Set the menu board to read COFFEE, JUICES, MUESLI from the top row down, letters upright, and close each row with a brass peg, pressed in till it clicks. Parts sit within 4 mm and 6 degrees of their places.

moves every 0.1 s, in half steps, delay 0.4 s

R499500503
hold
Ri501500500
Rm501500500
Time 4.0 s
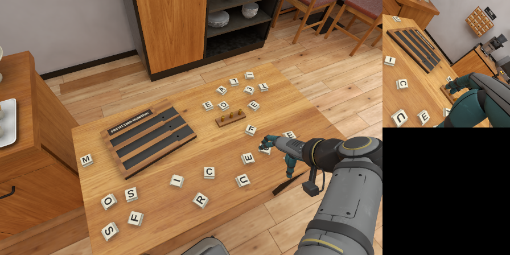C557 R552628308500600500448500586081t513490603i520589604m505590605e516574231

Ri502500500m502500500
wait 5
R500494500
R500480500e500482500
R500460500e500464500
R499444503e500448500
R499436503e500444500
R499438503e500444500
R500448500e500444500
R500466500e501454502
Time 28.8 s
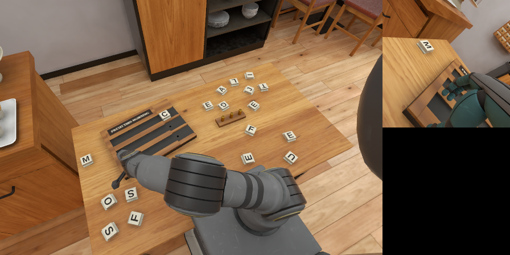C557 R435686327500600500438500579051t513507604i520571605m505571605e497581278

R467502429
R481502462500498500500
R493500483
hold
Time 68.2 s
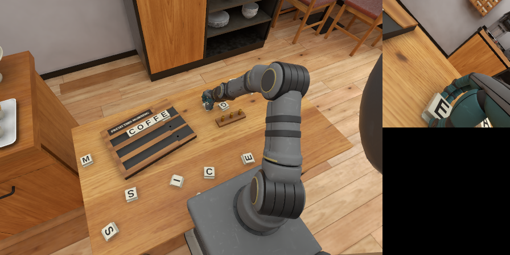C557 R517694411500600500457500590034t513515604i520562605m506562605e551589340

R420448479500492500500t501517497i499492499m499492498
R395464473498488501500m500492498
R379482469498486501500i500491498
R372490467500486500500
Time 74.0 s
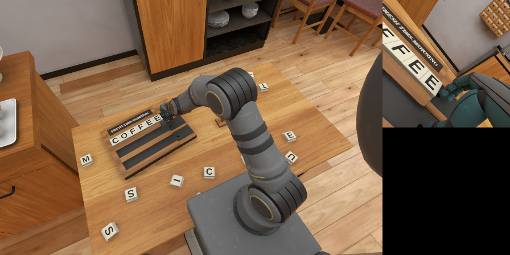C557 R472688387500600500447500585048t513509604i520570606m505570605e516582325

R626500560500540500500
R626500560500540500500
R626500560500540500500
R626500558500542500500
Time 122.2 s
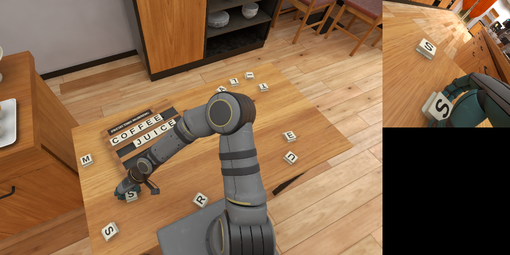C557 R440695306500600500405500469039t513514604i520565605m505564605e517590319

R512442519500518500500t501516497
R520448531500532500500t501516497i500491499m500491498
R524464543498542501500m500491498
R528482548498548501500
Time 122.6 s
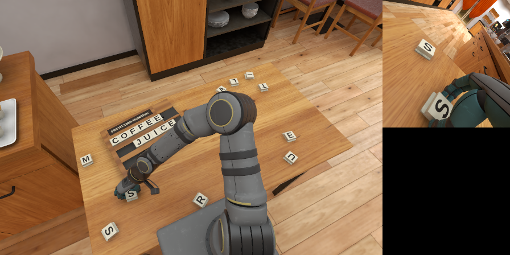C557 R440693306500600500405500469037t513514604i520564605m506563605e518589319

R529492552500550500500t501516497
R532498553500550500500
R532498553500550500500
R532500553500552500500
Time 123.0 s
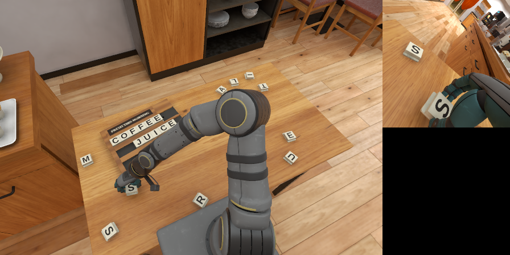C557 R442685310500600500402500483035t513515604i520563606m506563605e522582314

R530498553500552500500
R529498552502552499500
R529498552502550499500
R531498551500550500500
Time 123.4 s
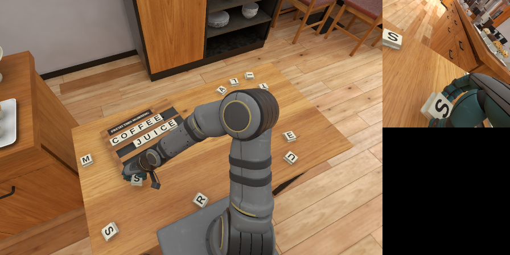C557 R447685318500600500401500511035t513515604i520563606m506563605e522577309

R531498551500550500500
R532498553500552500500
R530500553502552499500
R530500553502552499500
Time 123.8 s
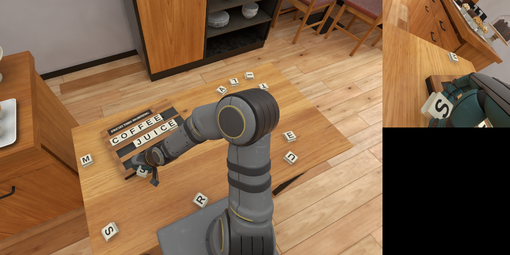C557 R452685327500600500408500539035t513515604i520563606m506563605e519573304

R530498553502550499500e472496484
R531498551500550500500e472498486
R531498551500550500500e471500488
R531500551500552500500e467500488
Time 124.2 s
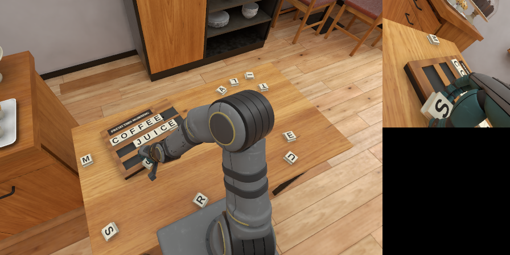C557 R457685335500600500422500563035t513515604i520563606m506563605e515571301

R529498552501552497500e465502488
R531500551499552498500e463506491
R529500552500550500500
R531500551500550500500
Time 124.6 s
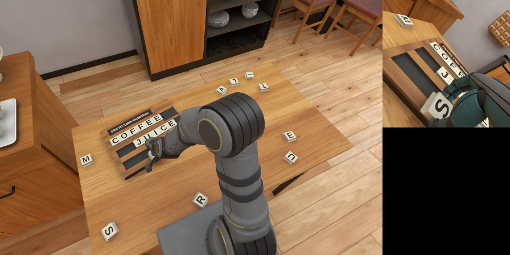C557 R461685343499600500443500582035t513515604i520563606m506563605e511570298

R529500552502550499500
R531498551502552499500
R531500551500552500500
R531500551500552500500
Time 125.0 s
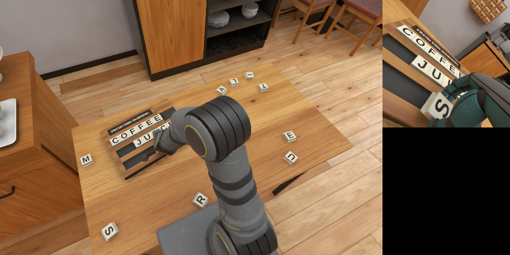C557 R466685352500600500469500595035t513515604i520563606m506563605e505571297

R531500551500552500500
R531500551499552498500
R531500551499550498500t502517497
R529498552500550500500
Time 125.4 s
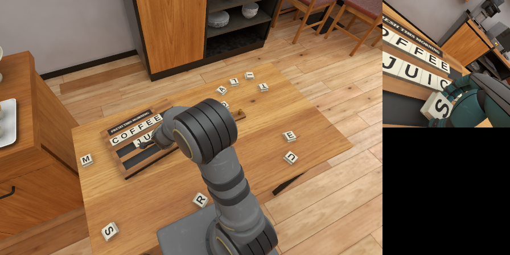C557 R471684360500600500497500600035t513515604i520563606m506563605e501573297

R529498552500550500500
R529498552500552500500
R532500553500552500500
R531500551500550500500
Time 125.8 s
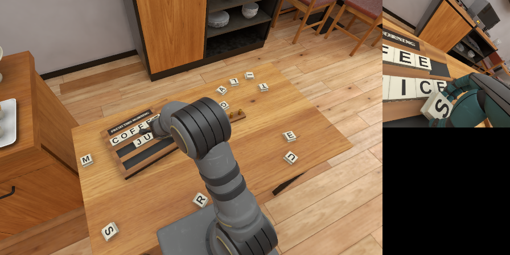C557 R476685368500600500526500597035t513515604i520563606m506563605e499577301

R531500551500550500500
R531498551500550500500
R528500550500550500500
R524502543502542499500
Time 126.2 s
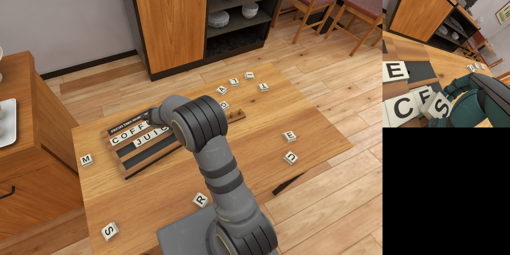C557 R480684377500600500552500585035t513515604i520563606m506563605e499582307

R519506532502530499500
R511506520502518499500
hold
hold
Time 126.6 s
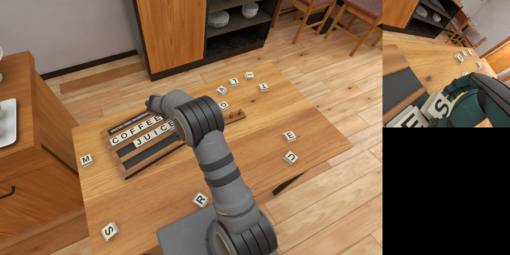C557 R485684385500600499574500567035t513515604i520563606m506563605e499589313

hold
hold
R501510497501498502500
R503520497
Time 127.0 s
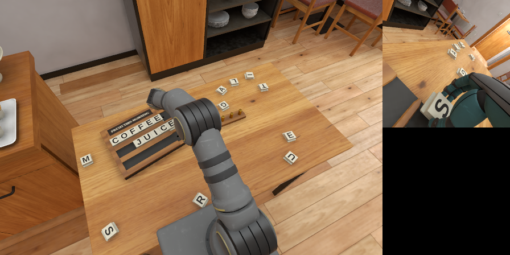C557 R487685389500600500583500556035t513515604i520563606m506563605e499594316

R503526497
R504524499503500501500
R499518498
R494510496
R476504485
